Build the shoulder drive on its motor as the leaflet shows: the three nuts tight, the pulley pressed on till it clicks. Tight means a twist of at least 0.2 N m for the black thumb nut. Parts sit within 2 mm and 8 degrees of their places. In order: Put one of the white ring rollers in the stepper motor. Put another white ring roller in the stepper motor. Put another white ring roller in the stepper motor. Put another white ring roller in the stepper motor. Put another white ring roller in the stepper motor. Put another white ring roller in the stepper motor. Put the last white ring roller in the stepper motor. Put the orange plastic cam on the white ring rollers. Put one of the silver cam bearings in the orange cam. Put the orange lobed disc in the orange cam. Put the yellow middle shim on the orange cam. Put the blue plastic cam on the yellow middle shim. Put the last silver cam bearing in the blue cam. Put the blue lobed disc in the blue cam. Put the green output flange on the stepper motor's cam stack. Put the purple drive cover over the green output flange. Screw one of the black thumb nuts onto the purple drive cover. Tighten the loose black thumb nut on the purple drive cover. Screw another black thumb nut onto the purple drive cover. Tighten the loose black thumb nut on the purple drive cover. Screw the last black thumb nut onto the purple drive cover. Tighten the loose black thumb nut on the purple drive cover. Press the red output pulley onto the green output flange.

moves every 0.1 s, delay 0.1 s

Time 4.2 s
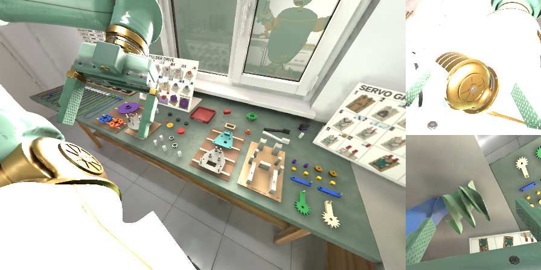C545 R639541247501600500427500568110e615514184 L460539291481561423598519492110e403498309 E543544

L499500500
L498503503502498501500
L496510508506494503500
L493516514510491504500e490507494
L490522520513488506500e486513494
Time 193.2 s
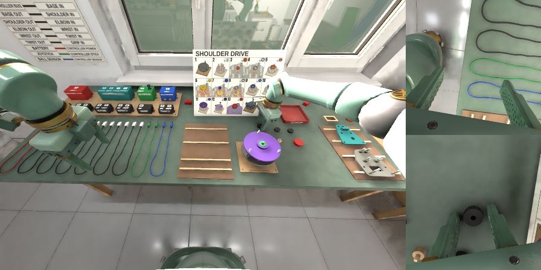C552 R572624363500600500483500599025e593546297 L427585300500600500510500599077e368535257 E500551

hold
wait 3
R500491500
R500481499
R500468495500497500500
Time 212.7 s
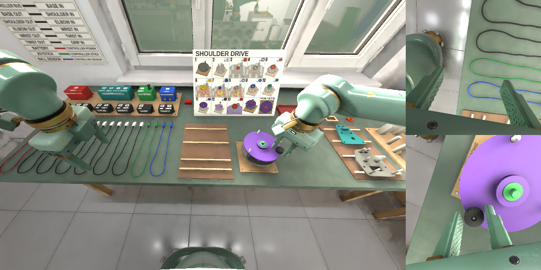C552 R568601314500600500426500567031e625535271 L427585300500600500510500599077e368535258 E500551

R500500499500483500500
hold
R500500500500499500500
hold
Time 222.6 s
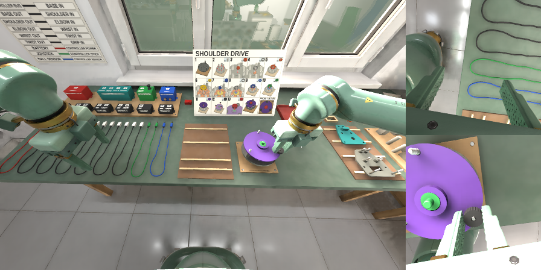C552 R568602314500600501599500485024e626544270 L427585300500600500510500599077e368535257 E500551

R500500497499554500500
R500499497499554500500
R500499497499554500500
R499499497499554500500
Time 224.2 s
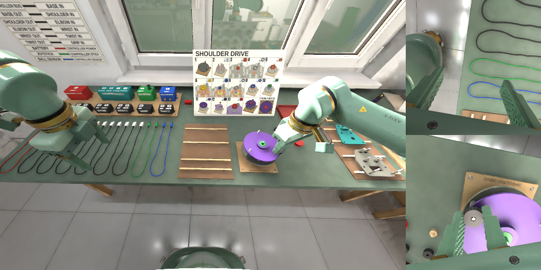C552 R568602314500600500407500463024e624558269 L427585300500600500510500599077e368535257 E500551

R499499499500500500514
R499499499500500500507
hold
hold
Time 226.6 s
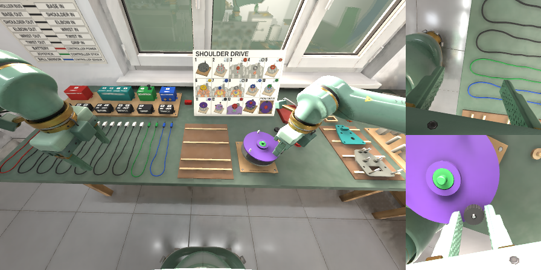C552 R568602314500600500569500572031e626541271 L427585300500600500510500599077e368535258 E500551

R500499500500448501500
R500499500500448501500
R501499499500447501500
R500499500500448501500
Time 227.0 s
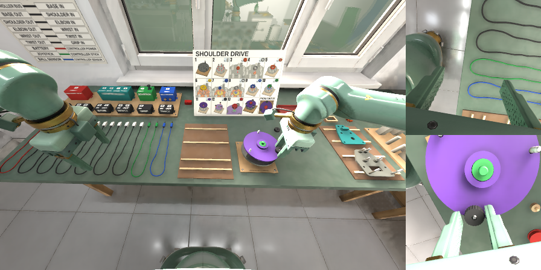C552 R568602314500600500496500600031e626538271 L427585300500600500510500599077e368535258 E500551

R500500499500448500500
R500500499500448500500e498490502
R500499500500450501500
R500499500500462501500
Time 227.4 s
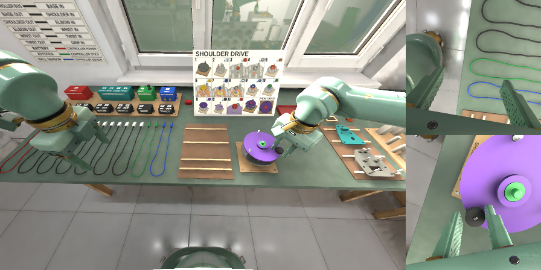C552 R568602314500600500426499567031e625535271 L427585300500600500510500599077e368535258 E500551

R501501499500476500500
R500500499500489500500
R500499499500497500500
hold
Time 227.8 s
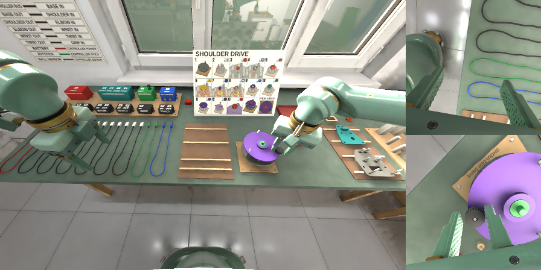C552 R568602314500600500413500549031e625534271 L427585300500600500510500599077e368535258 E500551

R500500500500500500469
hold
hold
hold
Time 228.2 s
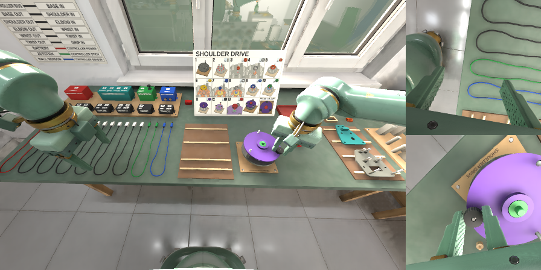C552 R568602314499600500413499549025e625534271 L427585300500600500510500599077e369535258 E500551

R501500499500504499500
R501500499500523499500
R501500499500543499500
R501500499500553499500
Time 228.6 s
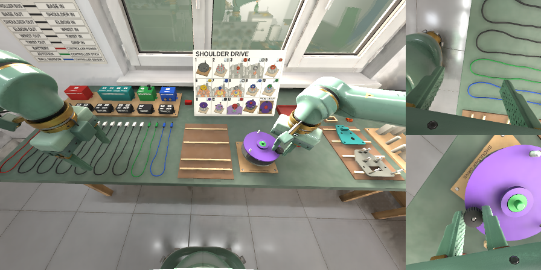C552 R568602314500600500433499574025e625536271 L427585300500600500510500599077e368535258 E500551

R502499499500555499500
R502499498500554499500
R502499498499554499500
R502499498499555499500
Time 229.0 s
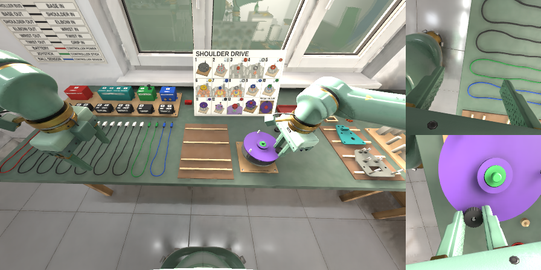C552 R568602314500600501508500600025e626539271 L427585300500600500510500599077e368535257 E500551

R502499498499555499500
R502499497499554499500
R501499497499554499500e501503499
R501499497499555499500
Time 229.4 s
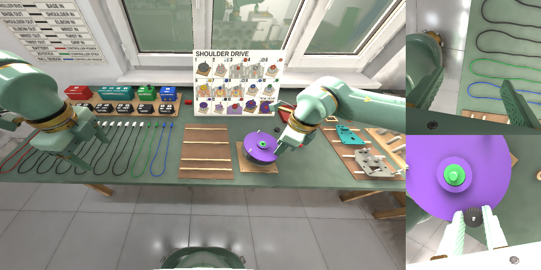C552 R568602314499600501578500562025e626542270 L427585300500600500510500599077e368535257 E500551

R501499497499555499500
R501499496499554499500
R501499496499554499500
R500499496499554499500
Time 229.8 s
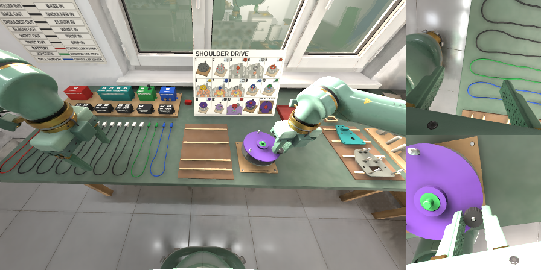C552 R568603314500600501600501495025e626544270 L427585300500600500510500599077e368535257 E500551

R500499496499554499500
R500499496499554500500
R500499496499554500500
R499499497499554500500
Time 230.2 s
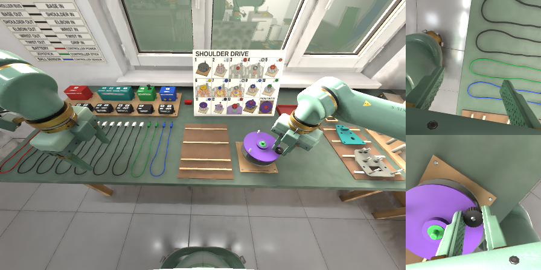C552 R568603314500600501557501418025e626549269 L427585300500600500510500599077e368535257 E500551

R499499497499554500500
R500499498499555500500e499506500
R501499498499555500500
R501500498499555499500
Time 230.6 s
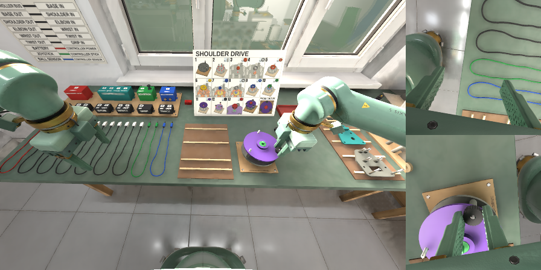C552 R568602314500600501490501401026e625551269 L427585300500600500510500599077e368535257 E500551

R500500497499555499500
R500500498499554500500
R499500498499551500500
R499500498499537500500
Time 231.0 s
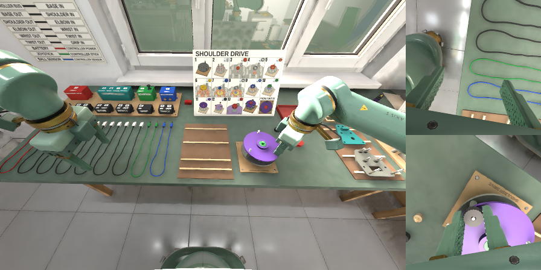C552 R568602314500600500415500447025e624557269 L427585300500600500510500599077e368535258 E500551

R500500498500520500500
R500500498500509500500
hold
R499500499
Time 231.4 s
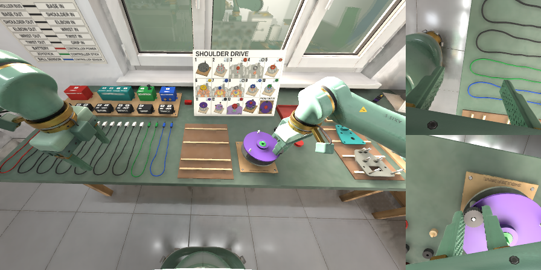C552 R568602314500600500407500463025e624558269 L427585300500600500510500599077e368535258 E500551

hold
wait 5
R499500499500502501500
R499500499500503501500e499506499
R499500499499503500500e498507500
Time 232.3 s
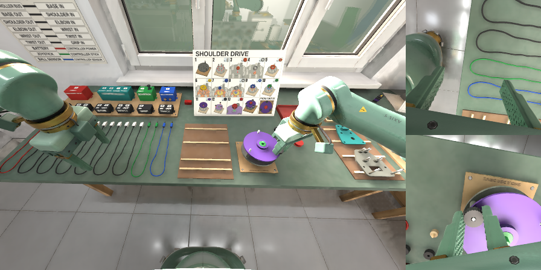C552 R568602314500600501406500465025e624558269 L427585300500600500510500599077e368535258 E500551

Re498505501
R499500499500502500500
hold
hold
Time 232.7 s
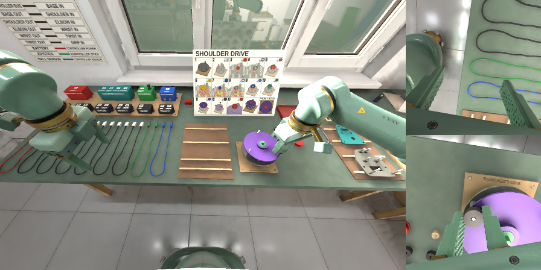C552 R568602314500600500406500467025e623560269 L427585300500600500510500599077e368535257 E500551

R499500499500501501514
R499500499500500501511
R500499500500500500500
hold
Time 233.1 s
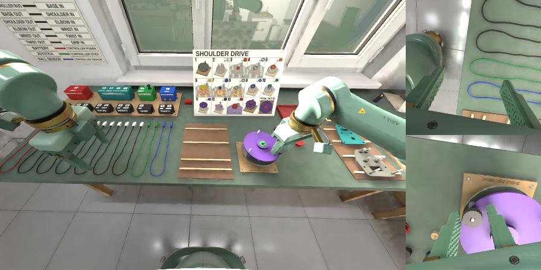C552 R568602314500600500405500468036e623560269 L427585300500600500510500599077e368535258 E500551

hold
hold
R500500499500481500495
R500500499500461500500
R500499499500455501500
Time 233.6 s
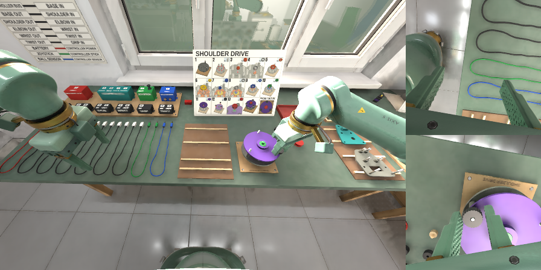C552 R568602314500600500414500449031e624558269 L427585300500600500510500599077e368535258 E500551

R500499500500457501500
R501499500500470500500
R501499500500484500500
hold
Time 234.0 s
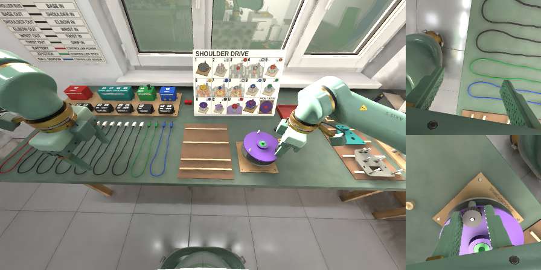C552 R568602314500600500452500412031e624555269 L427585300500600500510500599077e368535257 E500551

hold
R500500499500500500500
R500500499500500500469
hold
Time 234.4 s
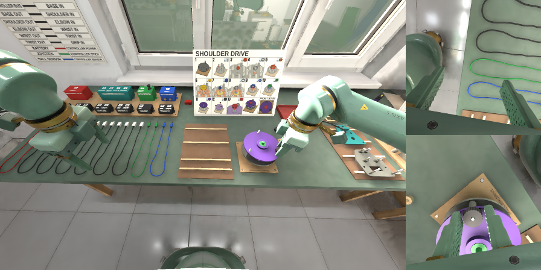C552 R568602314500600500454500411027e624555269 L427585300500600500510500599077e368535258 E500551

hold
hold
R500499498500510500500
R500499498500529500500
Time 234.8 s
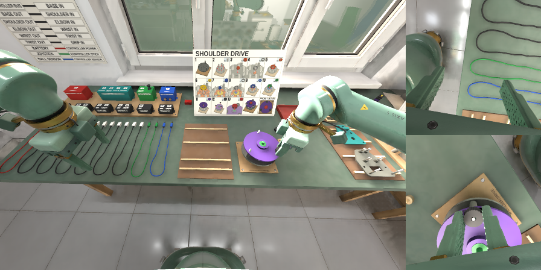C552 R568602314500600500449500414025e625556269 L427585300500600500510500599077e368535257 E500551

R500500499500535500500
R499500499499527500500
R499500499499518500500
R500500499500511500500
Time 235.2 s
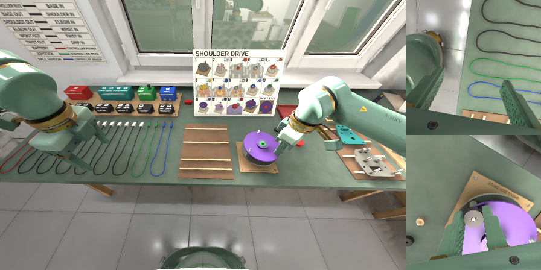C552 R568602314500600500421500439025e624558269 L427585300500600500510500599077e368535258 E500551

R500500499500507500500
R500500499500505500500
R500500499500503500500
hold
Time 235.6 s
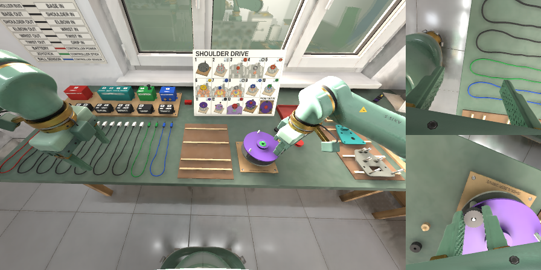C552 R568602314500600500415500447025e624559268 L427585300500600500510500599077e368535257 E500551

hold
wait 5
R500500499500501500514
R500500499500501500511
R500499500500500500500
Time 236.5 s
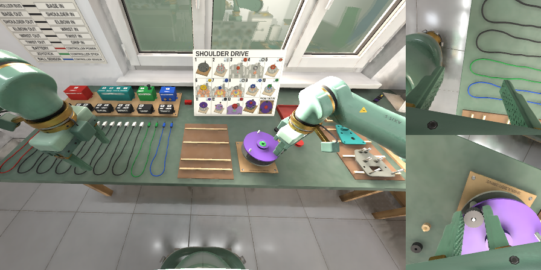C552 R568602313500600500415500448039e624559268 L427585300500600500510500599077e368535258 E500551

hold
hold
hold
R500493500
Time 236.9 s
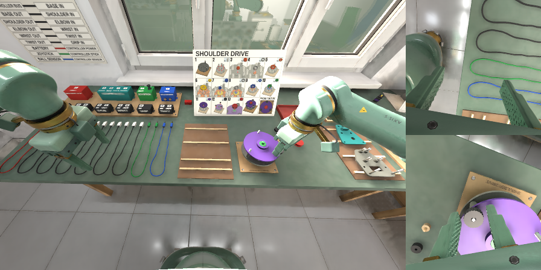C552 R568602314500600500415500448036e624559269 L427585300500600500510500599077e368535258 E500551

R501486501500498500500
R505482509500489500500
R510484519500477500505
R514497528500466500500
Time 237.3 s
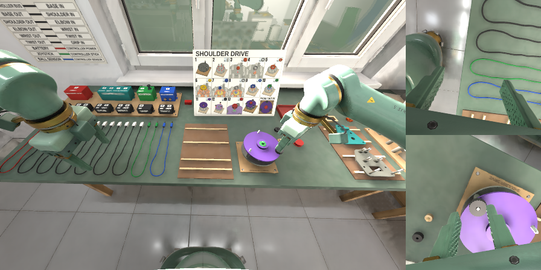C552 R570596317500600500422500438036e624556270 L427585300500600500510500599077e368535258 E500551

R517511535500459501500
R519517538500456501497
R519518537501456500500
R519518537502456500500
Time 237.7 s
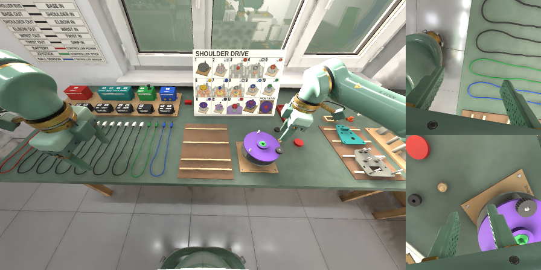C552 R579602334500600499481499402038e620552275 L427585300500600500510500599077e368535257 E500551

R519517538502456500500
R519517537501457500500
R518516535501460500500
R515514529502466500500
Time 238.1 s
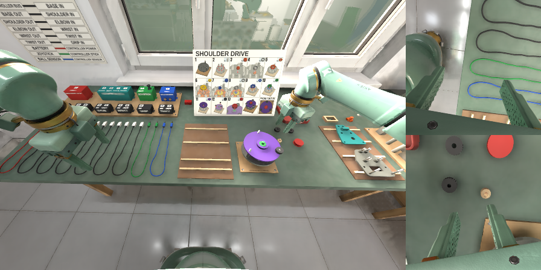C552 R587610350500600499545499411038e613551283 L427585300500600500510500599077e368535257 E500551

R511512523502473500500
R507510514501483500500
R503509506501493500500
R501506501
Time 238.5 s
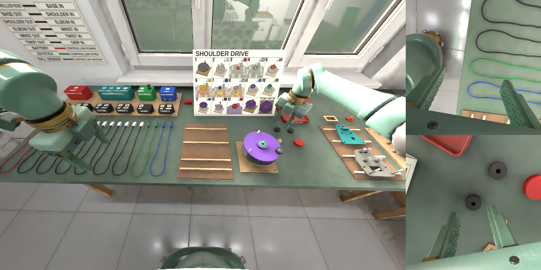C552 R591614357499600499567500426038e608552287 L427585300500600500510500599077e368535257 E500551

hold
hold
hold
R500500499500496500500
R500501499500491500500
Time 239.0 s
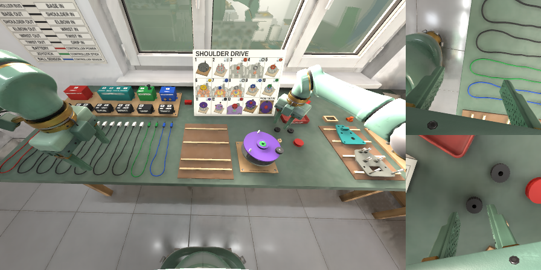C552 R591615357500600500567500426038e608552287 L427585300500600500510500599077e368535257 E500551

R500502500500485500500
R500504500500479500500
R500504499501475500500
R501504499501474500500
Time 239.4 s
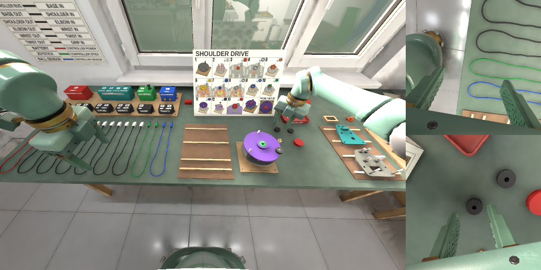C552 R591617357500600500585500447038e608552287 L427585300500600500510500599077e368535257 E500551

R501504499500474500500
R500505499500474500500
R500505499500474500500
R500504499500475500500
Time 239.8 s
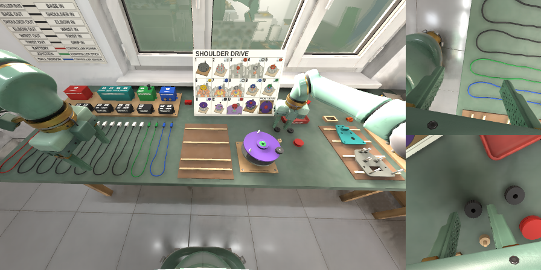C552 R591619356500600500599500485038e608552287 L427585300500600500510500599077e368535257 E500551

R500505500500479500500
R500506500500484501500
R500506499500491501500
R500506499501497500500
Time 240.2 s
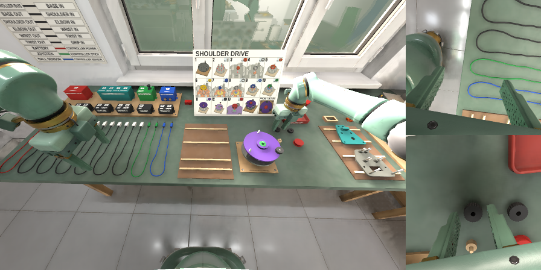C552 R591622356500600500599500514038e608553288 L427585300500600500510500599077e368535257 E500551

R500505499
R500503499500500500462
R500501500
hold
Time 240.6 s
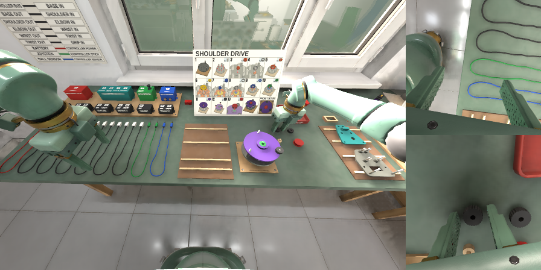C552 R591624356500600500599500516026e607554287 L427585300500600500510500599077e368535257 E500551

hold
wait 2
R499491499500499500500
R497483498500495500500
R491478495500479500500
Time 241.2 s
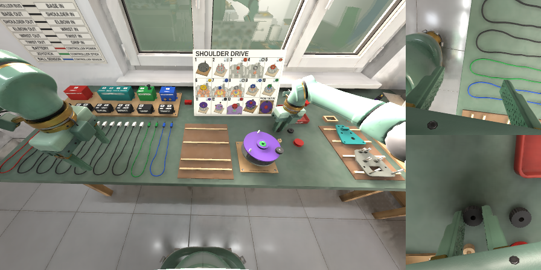C552 R590621356500600500599500517025e608552287 L427585300500600500510500599077e368535257 E500551

R486478492500464500500
R482481490500456500500
R480484489499453500500
R480486489499452501500
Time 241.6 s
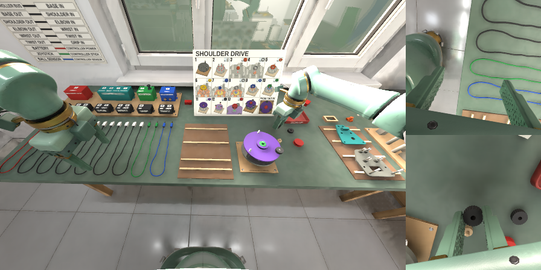C552 R584613353501600501574499567025e610546287 L427585300500600500510500599077e368535258 E500551

R480486489500452501500
R480486489500451500500
R480486489499451500500
R480487490499452501500
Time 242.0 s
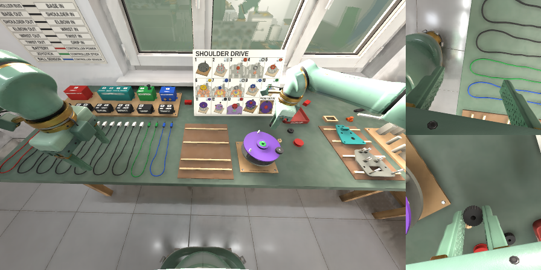C552 R575607348501600501509499600025e611540287 L427585300500600500510500599077e368535258 E500551

R480487490499452501500
R480486489500451500500
R480486489500452500500
R480486489499452501500
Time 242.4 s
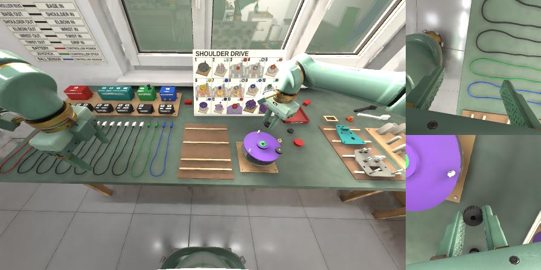C552 R566601344500600501439500579025e609535288 L427585300500600500510500599077e368535257 E500551

R481487490499454501500
R483489491500459500500
R487491493500468500500
R492497496500479500500
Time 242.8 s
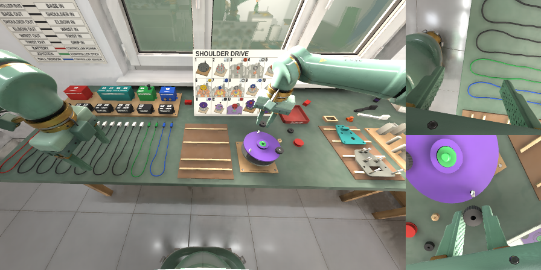C552 R558596340500600500403500525025e607530289 L427585300500600500510500599077e368535258 E500551

R496503498500489500500
R498504498
hold
hold
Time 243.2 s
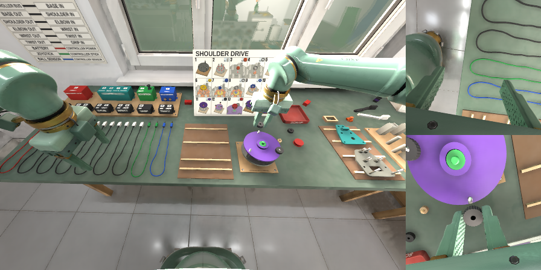C552 R556597339500600500401500510025e607530289 L427585300500600500510500599077e368535257 E500551

hold
R501501496
R501502492
R501501492
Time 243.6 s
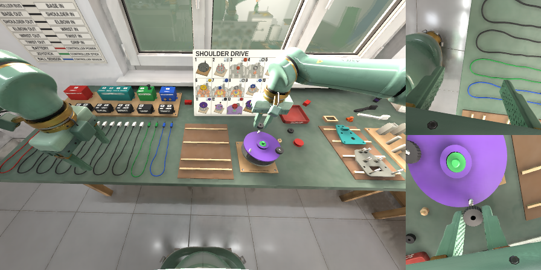C552 R556597338500600500401500511025e607531289 L427585300500600500510500599077e368535257 E500551

R501501494
R501501497
R501501498
R500502499
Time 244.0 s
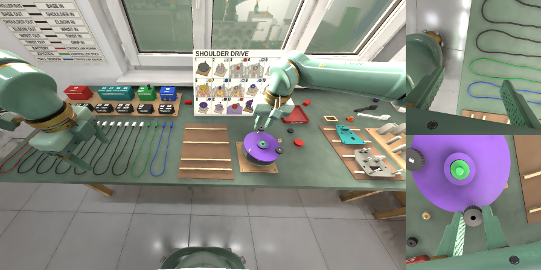C552 R556598336500600500401500511025e609531288 L427585300500600500510500599077e368535257 E500551

R500503500
R500503500
R500503499
hold
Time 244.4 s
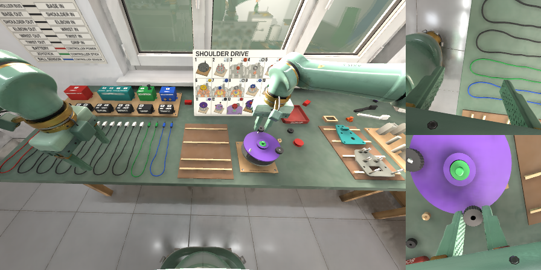C552 R556599336500600501401500511025e609532288 L427585300500600500510500599077e368535258 E500551

hold
R500500503
R501497506
R501495507
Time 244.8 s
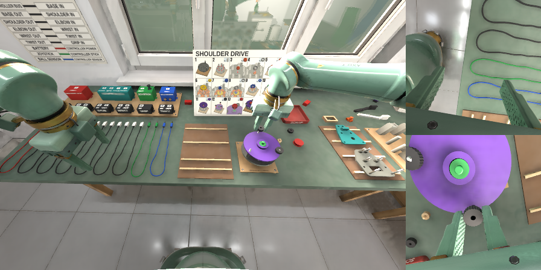C552 R557599337500600500401500511025e609531288 L427585300500600500510500599077e368535258 E500551

R501494505
R500496503
hold
hold
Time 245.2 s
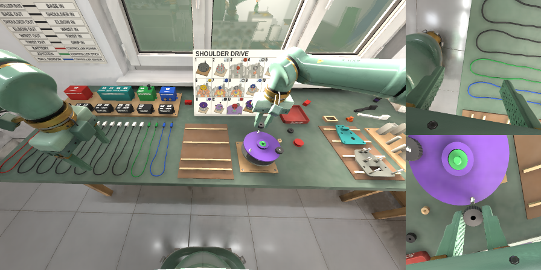C552 R557597339500600500401500511025e607531289 L427585300500600500510500599077e368535258 E500551

R500499499
R500499498
R499500495
R499500493
R499500492
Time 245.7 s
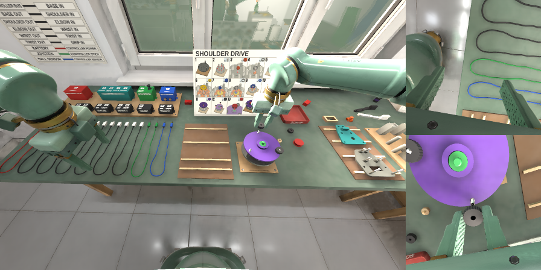C552 R557597338500600500401500511025e608531288 L427585300500600500510500599077e368535257 E500551

R499501493
R499501496
R500501499
R500502500
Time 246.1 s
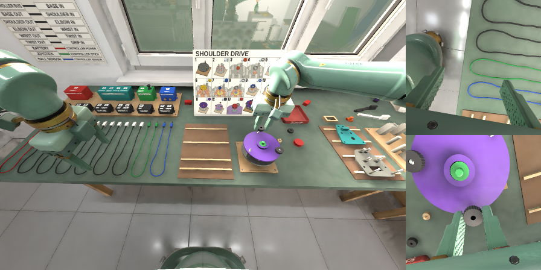C552 R556598336500600500401500511025e609531288 L427585300500600500510500599077e368535258 E500551

R500503500
R500503499
R500503499
hold
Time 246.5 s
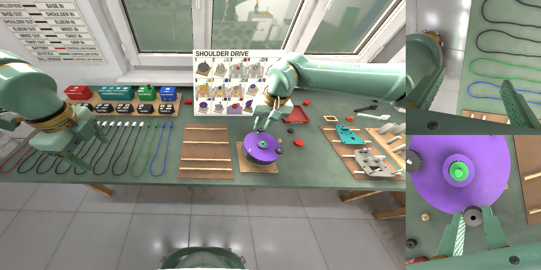C552 R556599336500600501401500511025e609531288 L427585300500600500510500599077e368535258 E500551

hold
R500500503
R501497506
R501494507
